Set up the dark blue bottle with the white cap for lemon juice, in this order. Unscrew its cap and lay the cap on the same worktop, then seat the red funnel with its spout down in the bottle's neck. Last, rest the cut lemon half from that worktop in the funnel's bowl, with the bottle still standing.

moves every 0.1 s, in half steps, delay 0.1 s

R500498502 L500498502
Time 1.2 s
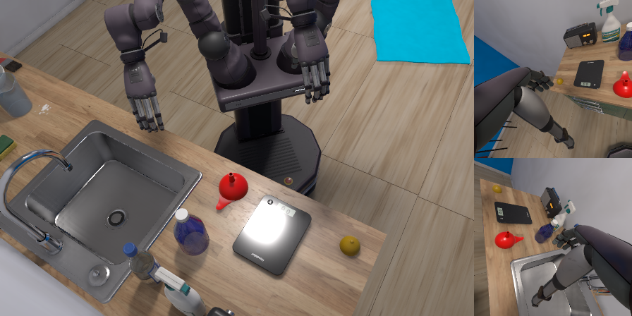C556 R427704433501600500523500403114t515476637i521609641m504609641r487610636l472611618e433649548 L530691439500600500477500597114t515524637i521391641m504391641r487390636l472389618e572645546

R500508490498504492500
R498526467497512478500
R494546444495520462500
R492564426493528448500
R491576414491532440500
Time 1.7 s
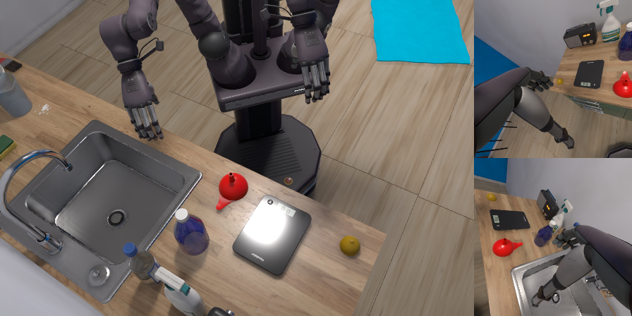C556 R427711425519598497513494401114t515476637i521609641m504609641r487610636l472611618e431648540 L530691439500600500477500597114t515524637i521391641m504391641r487390636l472389618e572645546

R492584409490536436500
R494588409490538435500
R494592409488538435500
R494594411486540435500
R496596410484540436500
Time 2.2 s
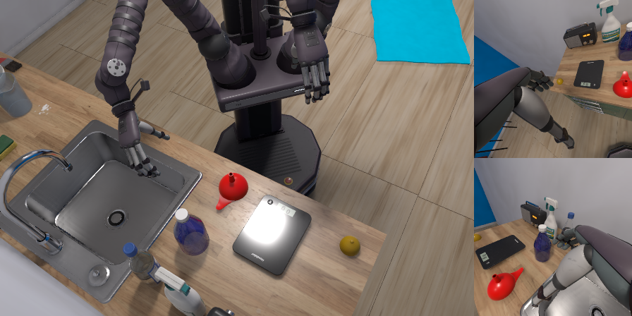C556 R428729404559579480482489402114t515476637i521609641m504610641r487610636l472611618e429651516 L530691439500600500477500597114t515524637i521391641m504391641r487390636l472389618e572645546

R497600412484542436500
R497602414482542436500
R498604418482542436500
R500602424481540439500
R502594432480538445500
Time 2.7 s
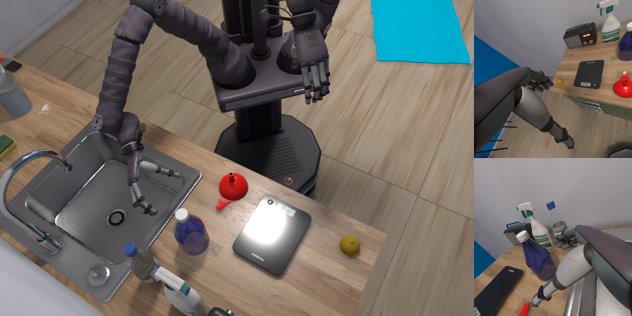C556 R428749384577543453451494413114t515476637i521609641m504610641r487610636l472611618e423665489 L530691439500600500477500597114t515524637i521391641m504391641r487390636l472389618e572645546

R502582444482532453500
R502558460487524466500
hold
R502508493
hold
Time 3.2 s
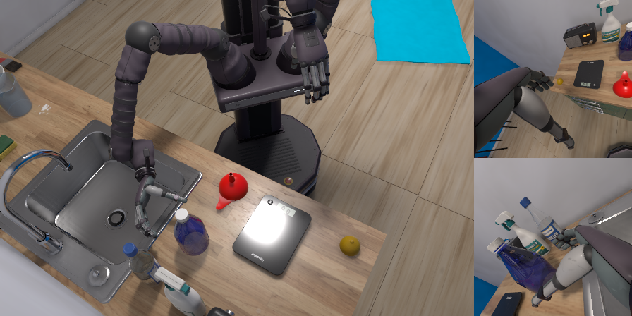C556 R428760375576521439437500422114t515476637i521609641m504610641r487610636l472611618e419677477 L529691439500600500477500597114t515524637i521391641m504391641r487390636l472389618e572645546

R503498503
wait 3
R503494503
hold
R505494503
hold
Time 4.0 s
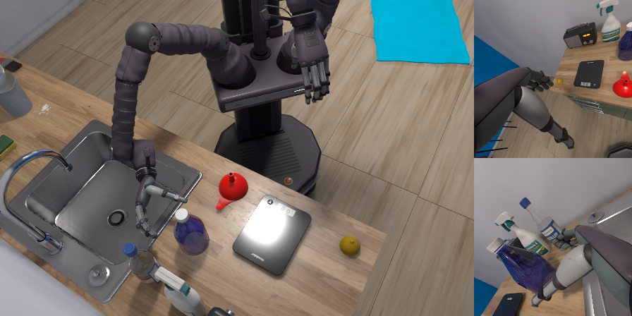C556 R428760375576521439437500422114t515476637i521609641m504610641r487610636l472611618e419677477 L530691439500600500477500597114t515524637i521391641m504391641r487390636l472389618e572645546

R503496503
hold
hold
R521500486t500504502i500495500m500495500r500495500l500496502
R542504469
R561508456i500495500m500495500r500495500
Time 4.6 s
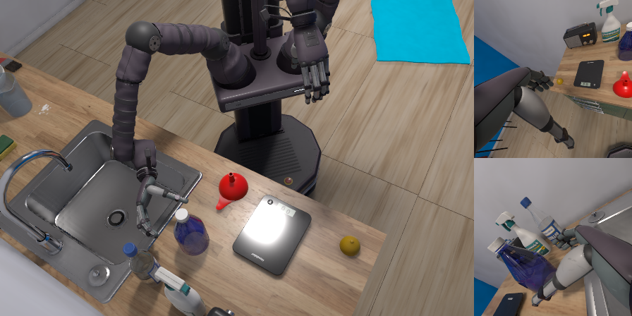C556 R431760373576521439437500422112t515478638i521605641m504606640r488606636l472608620e420677476 L529691439500600500477500597114t515524637i521391641m504391641r487390636l472389618e572645546

R566510451t500504501i500499500m500499500r500497500l500497501
R568506450t500509503i500497501m500499500
R564502451t500502501i500499500
R558500459t500506502i500496500m500498500r500499500
R544498469t500511502i500494500m500496500
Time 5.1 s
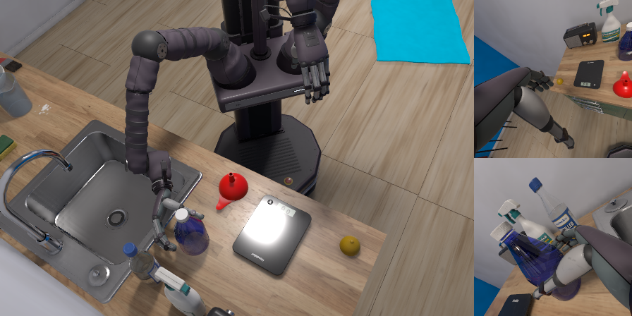C556 R445762363576521439437500422103t515485641i521602641m504604640r488603636l472605621e425681470 L530691439500600500477500597114t515524637i521391641m504391641r487390636l472389618e572645546

R529498483t500518503i500491501m500494500
Rt500494498i500502500m500499500
Rm500502500
R502496501t500484496i500506499
Rt500494498i500502499
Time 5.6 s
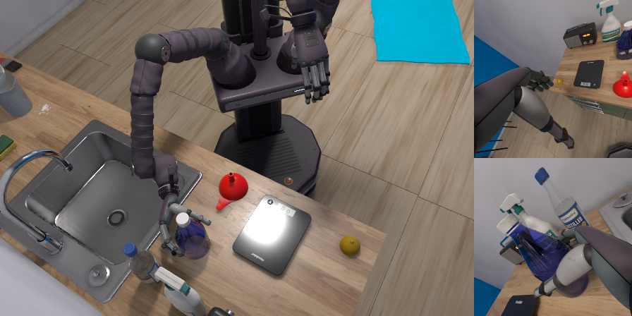C556 R448762360576521439437500422103t515483640i521601641m504602640r488603636l472605621e426682469 L530691439500600500477500597114t515524637i521391641m504391641r487390636l472389618e572645546

Rt500499500
Rt500506500i500495500m500495500r500495500l500495500
Ri500494500
Ri500494500m500495500r500495500
Rt500505500i500494500m500495500r500495500l500496500
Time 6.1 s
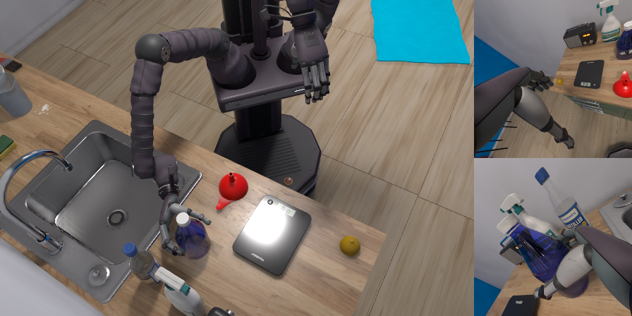C556 R448762360576521439437500422094t515487639i521596640m504597640r488598636l472600621e426681468 L530691439500600500477500597114t515524637i521391641m504391641r487390636l472389618e572645546

Rt500506500i500494500m500495500r500495500l500496500
Rt500506500i500494500m500495500r500495500l500496500
Rt500505500i500494500m500495500r500495500l500496500
Rt500501500i500494500m500495500r500495500l500496500
Ri500500501m500499500r499500500l500496500
Rt500518501i500491500m500496500r500498500l500495500
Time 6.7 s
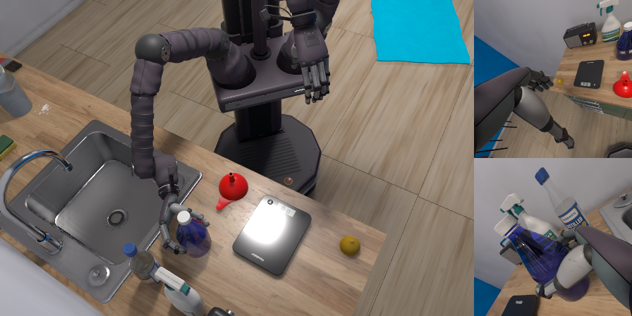C556 R448762360576521439437500422081t516493639i521589640m504590641r488591636l472592621e426681469 L530691439500600500477500597114t515524637i521391641m504391641r487390636l472389618e572645546

Rt501538498i499482498m500492498r500496500
Rt502551494i499473496m500487498r501493500
Rm500486498r501492500l500498500
Rt501547492i499470494m500483497r501492500l500497500
Rr501492499l500497500
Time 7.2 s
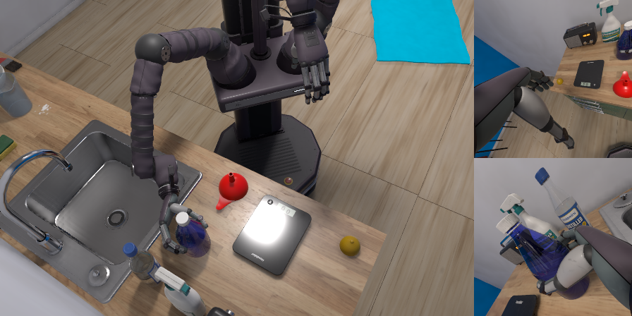C556 R448762360576521439437500422070t517502640i521587640m504588640r488590636l472588621e426681469 L530691439500600500477500597114t515524637i521391641m504391641r487390636l472389618e572645546

Rt500544492r500492499l500496500
Rr500492499
hold
Rr501492500l500496500
hold
hold
R500500502
Rt498544492i500472495r501492499
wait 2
Lm500501500
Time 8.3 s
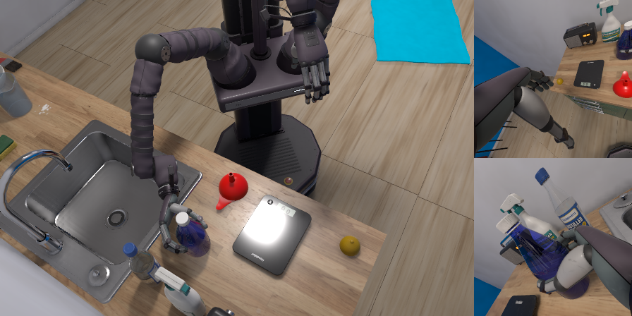C556 R448762360576521439437500422070t517502640i521586640m504587640r488588636l472585621e426682468 L530691439500600500477500597114t515524637i521391641m504391641r487390636l472389618e572645546

Li498500500m500515500r500510501l500502501
Li496500500m500549484r501545493l499525508
Li495500500m502569454r502569468l501564497
Li496500500m502553447r503563442l505577462
Lr502532445l506550438
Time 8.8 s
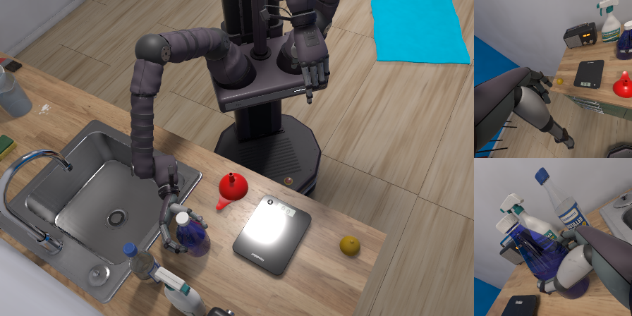C556 R448762360576521439437500422070t517502640i521586640m504587640r488588636l472585621e426682468 L530691439500600500477500597084t515525637i516391641m505460599r489460604l473454614e572645546

Rt497545492l501496500 Lm501505486
Lm501502492r501501489l502497478
Lr501500496
R501480504 L508502500501502506500t500490502i500512500l500499498
R501446504 L521506495504508516500t500489502l500500499
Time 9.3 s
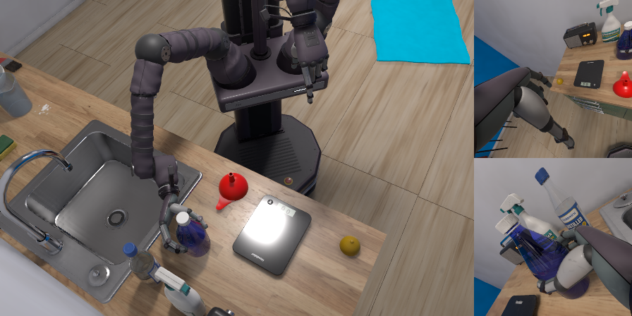C556 R448761360576521439437500422070t516502640i521586640m504587640r488588636l473585620e426681469 L530691439500600500477500597079t515523638i515393641m507465581r492468571l478468563e572645546

R522418513500496500500 L536510489505514528500t500485502i500512500
R559412531500488500500 L548512484507518537500t500489501i500512500
R597430550500478500500 L554516478509522545500i500512500
R622452560500472500500 L557518473510524549500i500512500
R632472568500470500500 L561520470509524551500t500496498i500505500
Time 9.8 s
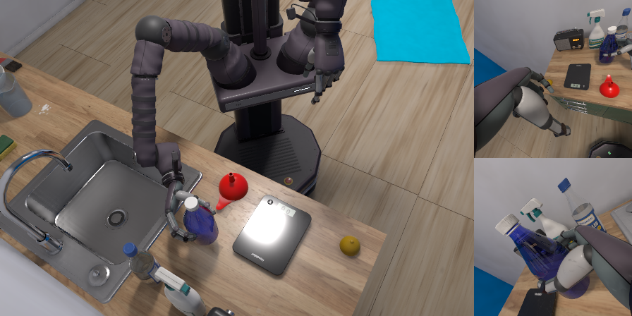C556 R461747367582521446445500416069t515502640i521586640m504587640r488588636l473585620e429670477 L537695435474596509492489599052t515506640i515414641m507465580r492468571l478468563e577646546

R640482572498468500500t498545492m501487498 L558522469509524553500t500498500i500501500
R642484574498466500500 L554524468509524553500t500489501i500512499m500499498r500500498l500500499
R641488576500464500500 L550526467508524556500t500497500i500501500m500499500r499500500l499500500
R641488576500462500500 L545528466508524556500l500500501
R641492578500462500500 L543532465508524556500t500500499m500500501r500500501l500500501
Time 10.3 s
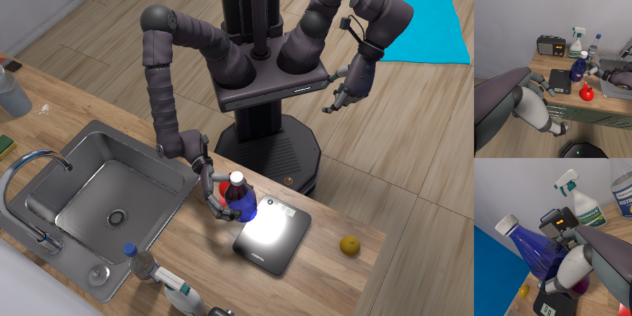C556 R491744383592521468467500406069t515502640i521586640m504587640r488588636l473585620e434666480 L547699428442579522515483597043t515500640i515419641m507465580r491468570l477468563e579649532

R639494579500460500500 L538534462508526556500
R639498579500458500500 L531540459508526556500
R636502582500454500500 L522542457508524556500
R634506582500452500500 L516546455505522554500
R630508583500452500500 L505548455505520552500
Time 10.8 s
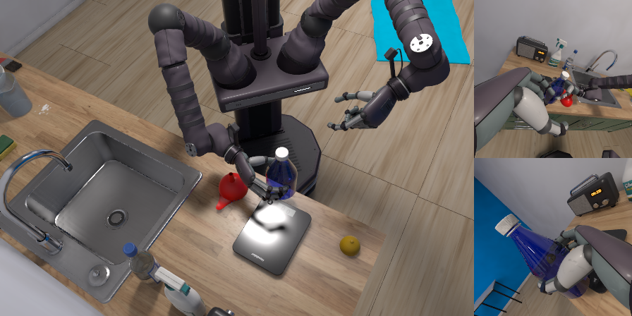C556 R521744401598521498498500400069t515502640i521585640m504587640r488588636l473585620e440666477 L552706420422550539538488592043t515499640i515417641m507465580r491468570l478468563e587663509

R621512579500452500500 L495548456503518547500
R604514571500456500500 L488546462504514540500
R582514558500462500500 L486538468502512533500
R556510542500472500500 L486526479501508522500
R529504524 L491514490
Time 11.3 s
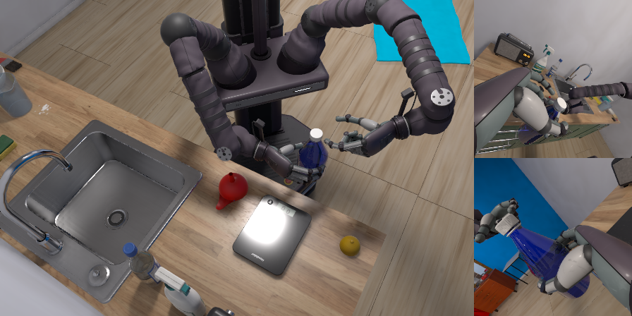C556 R542747416594521527528500404069t515502640i521585640m504587640r488588636l473585620e448669471 L550714412416526549550499587043t515499640i515417641m507465580r491468570l478468563e592680493

hold
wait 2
R500498502
hold
hold
L499496504
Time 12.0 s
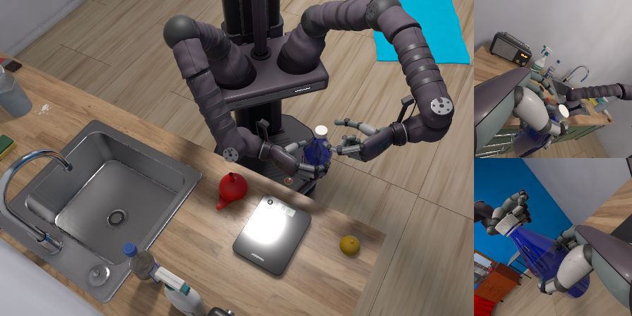C556 R544748418593521530530500405069t515502640i521585640m504587640r488588636l473585620e449670471 L550715411416524549550500586043t515499640i515417641m507465580r491468570l478468563e592681492

hold
Rl499496501
hold
hold
L487508516t500495500i500505500
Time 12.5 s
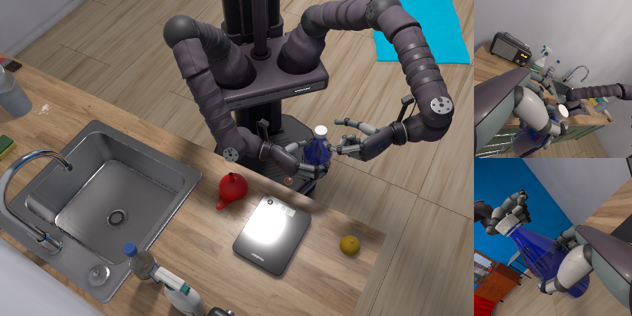C556 R544748417593521529530500405069t515502640i521585640m504587640r488588636l472585621e449670471 L549715412416524549550500586043t515499640i515418641m507465580r491468570l478468563e592681492

Rt499544492l501497500 L475516525
L463520532i500505500
L459516533i500505500
L460512529i500505500
L465508523t500499500
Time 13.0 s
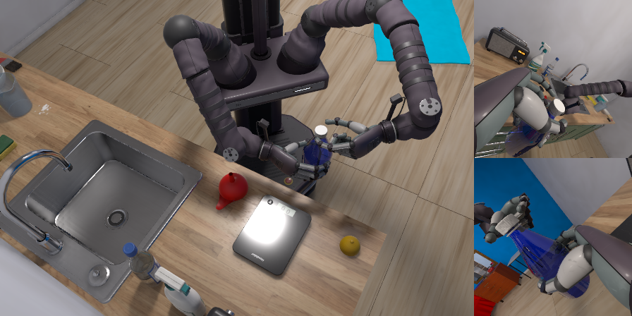C556 R544748418593521530530500405069t515502640i521586640m504587640r488588636l472586621e449670471 L542719417416524549550500586033t515494640i515426641m507465580r491468570l478468563e591676496

L477506516t500497500
Lt500496500
Lt500498500i500503500l500500499
Lt500491499i500511497m500500497r500500497l500500497
Lt501484498i501518495m500500496r500500496
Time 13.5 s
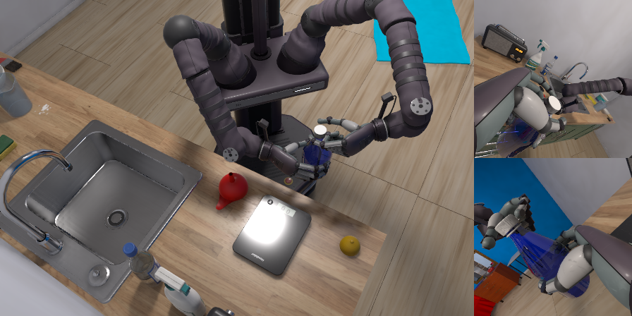C556 R544748418593521529530500405069t514502640i521585640m504587640r488589636l472586621e449670470 L540719419416524549550500586026t515489640i515431640m507465579r491468570l478468562e591675497

Rt501544492l499496500 Lt500501500i500496500m500500501r500500501l500500501
Lt500499501i500499503r500500502l500500502
L499498502t499500501i499493503
L497498503t500496500i500498501
Lt500494500
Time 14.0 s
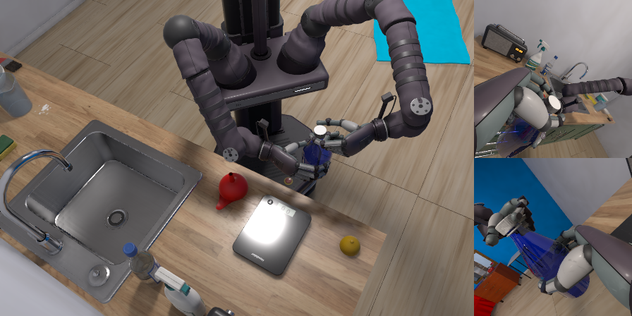C556 R544748417593521529530500405069t514502640i521585640m504587640r488589636l471586621e449670471 L540719419416524549550500586018t515481640i515433641m507465580r491468570l478468563e591675497

L495500505t500495500
L495500505
L495500505t500496500
Rt502544492r500492500l501496500 L495500505t500496500
L493500506t500496500
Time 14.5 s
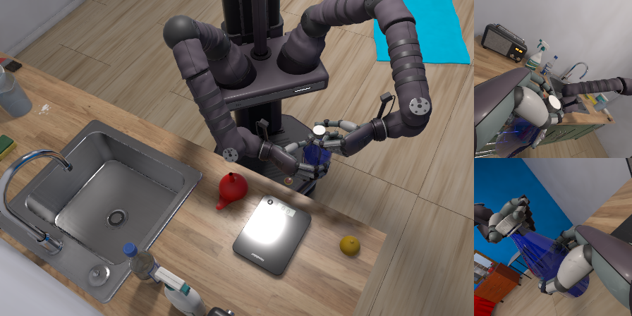C556 R544748418593521529530500405069t514502640i521585640m504587640r488589636l471586621e449670470 L539720419416524549550500586012t515475640i515431641m507465580r491468570l478468563e591675497

L493500506t500496500
Lt500496500
Lt500497499i500505499
Lt501484495i501519494m500500497r500500498l500500498
Lt502470487i503533486m500500496r500500496l500500497
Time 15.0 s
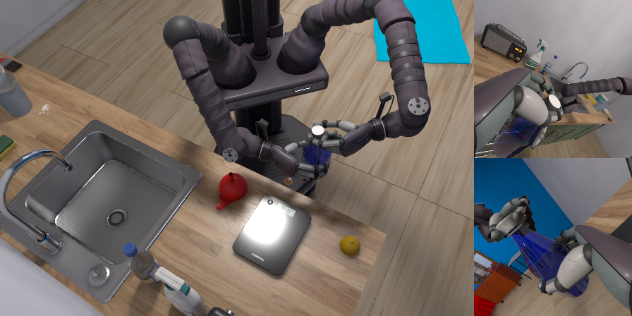C556 R544748418593520529530500405069t514502640i521585640m505587640r487589636l472586621e449670470 L539720419416524549550500586005t516470639i515436640m507464579r491468569l478468562e591674497

R500498502500502502500 L497498505500496500500t504459480i505539479m500500496
R500500502500506502500t503544492 L497498505500488500500i505535482m500500496r500500496l500499497
R499500502500512502500 L499498504500476500500t504460480i505535481m500500497r500499496l500499497
R499500504500518502500 L499498504500464500500m500499497l500499497
R500498506500524500500 L499498504500456500500m500499497r500499497l500499497
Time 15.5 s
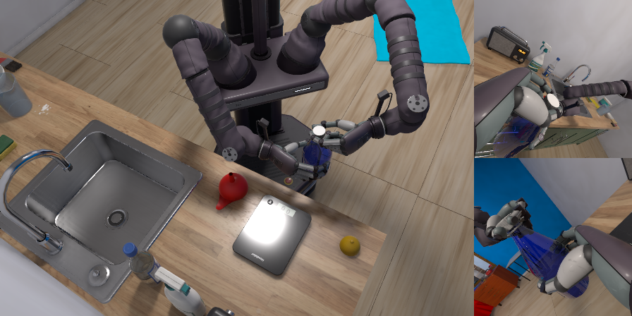C556 R544748417595521525525500403069t516502640i521585640m505587640r488588636l472585621e448669471 L538720419412524540541500591000t516466637i517443638m507461571r491467563l478467557e592671502

R500498506500526500500 L499498504500452500500t504462481i503532482r500499497l500499497
R501498506500526500500 L499498504500450500500
R501498504500528500500 L500498502502448500500r500499497l500499497
R501498504500528500500 L500498502502448500500
R499498504498528500500 L499498502502446500500t504461480i503527483m500503500r499498498l500499498
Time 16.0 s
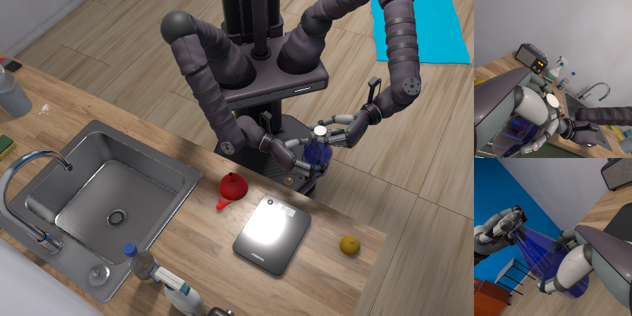C556 R544747417598520508509500400069t517502640i521586640m504587640r487588636l472585621e447667473 L538720417403524508508499600000t517466638i517448638m507458569r491465559l478466553e593662515

R499498504498530500500 L499498504500446500500
R499498504498530500500 L499498504500446500500
R499498504498528500500 L499500504500452500500
R499498504500522500500t499544492i499472495m500487498r501492499l501497501 L499500502502460500500m500503500l499499500
R499500502500516500500 L499500502502474500500
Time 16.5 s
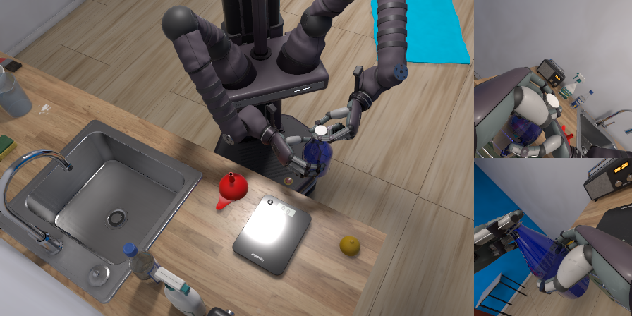C556 R544748417597521490490499400069t517502640i521586640m504587640r487588636l472585621e449665475 L538720416406524475474499596000t517465638i517448638m507459567r490464558l477465552e592656527

Lt503462481m500503500
L499498502500494502500
hold
Rt498544492l501498500
hold
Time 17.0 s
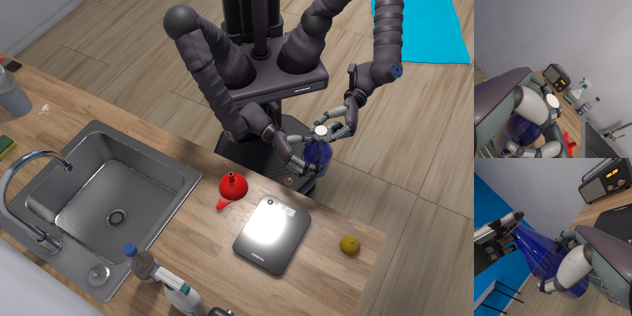C556 R544748417597521487487499401069t517502640i521586640m504587640r488588636l473585621e450665475 L538720416408524469468499595000t517466638i517448637m507459566r490464558l477464552e592655529

Lt502471487i502520489m500502500
Lt500490497i500507497m500500501
Lt500501500i501499500
Lt500502500i501497500
Lt501504500i501496500
Lt499521501i500480502m500503505r500502505l501502504
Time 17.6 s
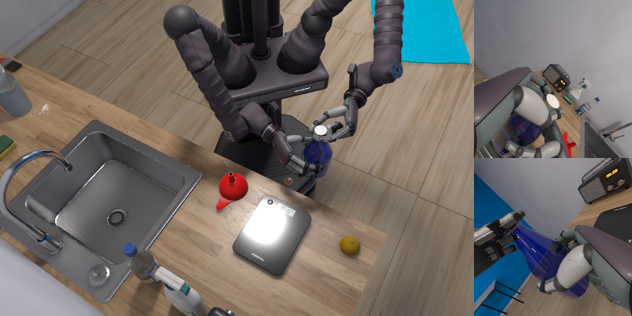C556 R544748417597521487486499401069t516502640i521586640m504587640r488588636l473585621e450665475 L538720416408523469468499595002t517469638i516445638m507459567r490464558l477464552e592655529

Lt498533500i500467502m500506508r500502506l501504507
Rt497544492i499473495l499497500 Lt498526500i499473501m500502508r501502506l501503507
Lt499510500i499492501m500504507r501501507l500501506
Li499504500m500502506r501502506l500500504
L499500502i499505501m500502506r500501505
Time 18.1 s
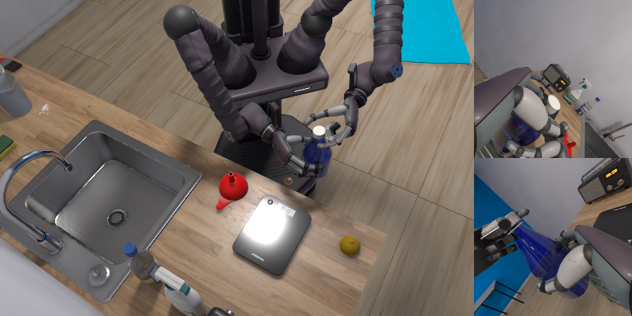C556 R544748416597521487486500401069t516502640i521586640m504587641r487588636l472585621e450665475 L538720416408524469468498595043t515498639i516416640m507465577r491467567l478468560e592655529

Lt500499500m500500505l500501501
hold
Lm500499503
hold
Lm499499501
L500496502
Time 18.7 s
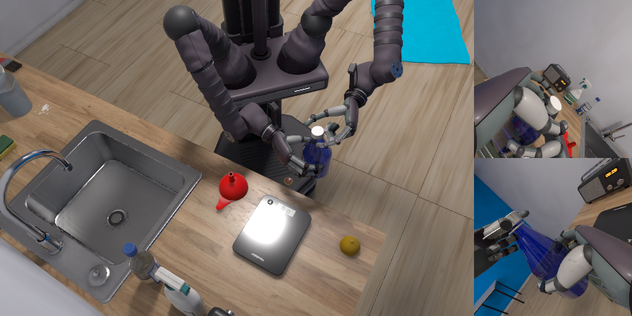C556 R544748416597520487486500401069t516502640i521586640m504587641r487588636l472585621e449665475 L538720416408524469467498595039t515497640i515419641m507465582r491468570l478469562e592655529

R500498502498496500500 L508486506500500498500
R500498502498492500500t497544492m501487498l502497500 L517472510497502497500m500499500
R500498502498490500500 L530454513498510492500
R502498501500488500500 L538444513500520485500m501500499
R502498501500484500500 L537440507501538469500m501500499e479488507
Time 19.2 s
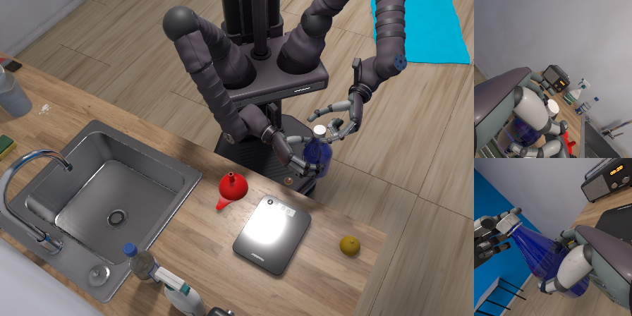C556 R544748417598520492492499400069t515502640i521586640m504587641r488588636l473586621e449666475 L542714417408527473472500596040t515497640i515419641m506464581r491468570l478469562e591653533

R502498501500480500500 L529446501501554454500
R500498500500478500500l499496501 L519452495500566442500m500500499
R500498500502476500500 L513460493499572436500
R500496500500474498500 L506466492492576434500
R500496500500472498500 L497470495484576434500
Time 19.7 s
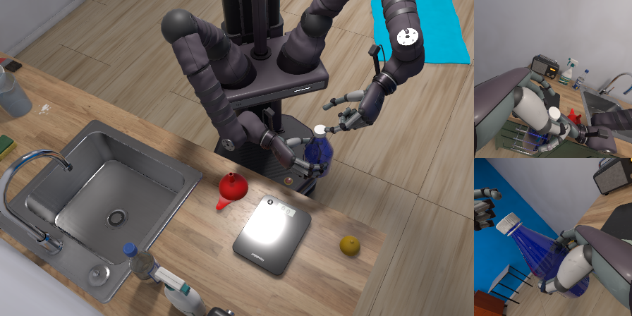C556 R545747418598520508508500400069t515502640i521586640m504587641r488589636l472586621e448667473 L547706419422561513519504598040t515497640i515419641m507465580r491468570l478469562e586654524

R500498498500468500500l501497500 L486478495472576439500
R500498498500466500500 L479482497465576443500
R500498498500466500500 L475486498460578446500
R500498498500466500500 L473488499458578449500
R500498500500468502500 L473494500458580455500
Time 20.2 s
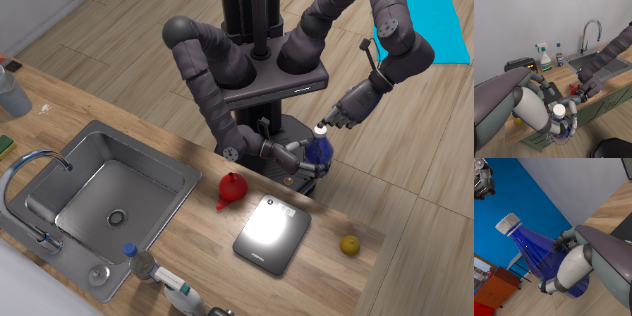C556 R545747418593519531532499405069t514502640i521586640m504587641r488589636l473586621e449671469 L546704418468591525571505570040t515497640i515419641m507465580r491468570l478469562e579658511

R500500500500470502500 L474500502458584463500
R500498500500474500500 L478508503463590474500
R500500500500476500500 L484514504466592486500
R500498500500478500500 L488518503471588493500
R500498500500480500500t500543492l499497500 L491520504476580496500
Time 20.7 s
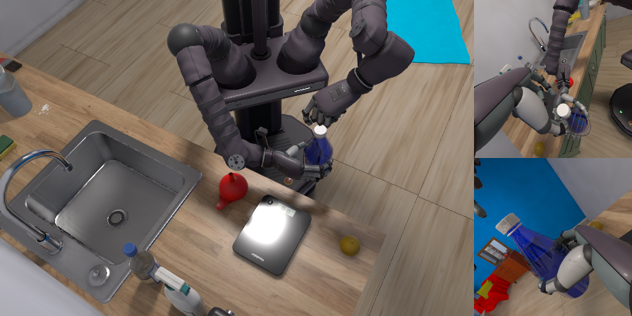C556 R544747419585519549550500413069t514502640i521586640m504587641r488589636l473586621e452674466 L543706417497600508599502512040t515497640i515419641m507465580r491468570l478469562e574662503

R500498502500484500500 L493530504483564498500
R500498502500486500500 L495538505489548499500
Rl500496501 L499532504496530499500
hold
hold
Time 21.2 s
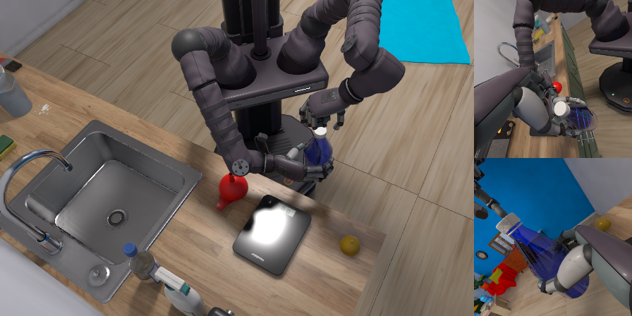C556 R544747419580519556557500418069t515502640i521586640m504587641r488589636l472586621e454676464 L542712417500600500598500478040t515497640i515419641m507465580r491468570l478469562e573666498

Rl501497500
hold
hold
L498510500501500498500t500489500i500512500
L495522497505500497500
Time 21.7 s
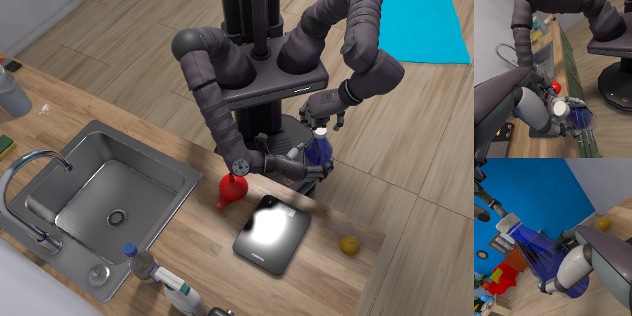C556 R544747419580519556558500418069t515502640i521586640m504587641r488589636l472586621e454676464 L542713417500600500598500478037t515495640i515422641m507465580r491468570l478469562e573666497

L496528499i500513500
L498524500t500496500
L500516502t500497500i500506500
Lt500496500i500504500
Lt500494500
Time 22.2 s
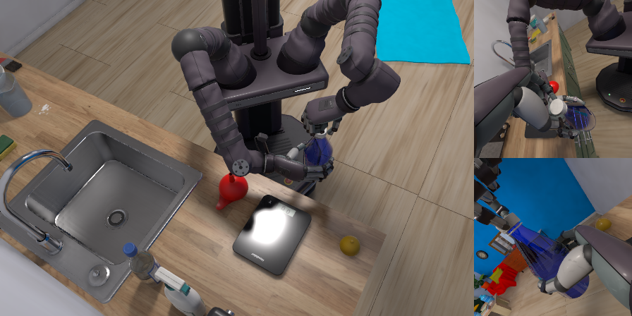C556 R544747419580519556557500418069t515502640i521586640m504587641r488589636l472586621e454676464 L541717416502600503597499478019t515484640i515436641m507465580r491468570l478469562e572668496

Lt500496500
Lt500493499i501511497m500500499
Lt502478494i503526489m500500496r500500497l500499498
Lt503467489i505536482r500500496l500499497
L501498504500496498500t502471492i503529487m500500496
R499498502498504500500t501543492l499497500 L501498504500484498500t502475494i504525489m500500496r500499496l500499497
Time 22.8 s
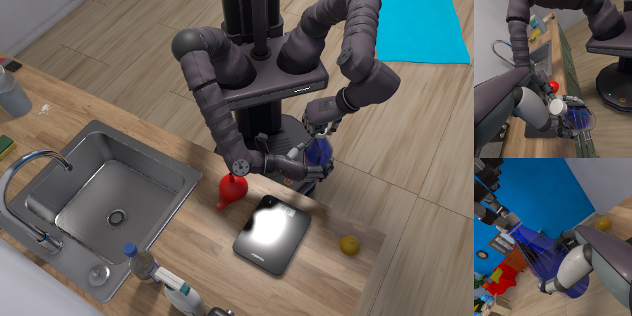C556 R544747419580519557558500418069t515502640i521586640m504587641r488589636l472586621e454676464 L541717416502600503598499478014t516481639i513439640m507465576r491467566l478468560e572668496

R499498502498508500500 L501498504500468498500t501479495i505523491m500500496l500499497e501476529
R499498504498514500500 L499498504498442499500t501483496i504518493m500500496r500499497l500499497
R501496504500518500500 L499496502498422499500t500486497i501515495m500500496r500499497l500499497
R499498504500522500500l500496501 L501496504498408499500t502487497i501514495m500500496r500499497l500499497
R499498504500522500500 L501496504498404499500i501514495m500499496r500499497
